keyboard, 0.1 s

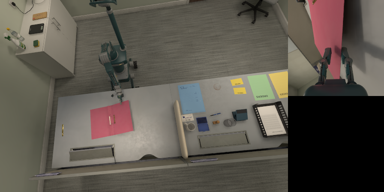R -391 1500 383, 13 49 -86, 11 85 51, 20. Base. Camera 2302, -8 95 29, 100 9 0

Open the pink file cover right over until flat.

> d1 f6 w3 i2 q1 j2
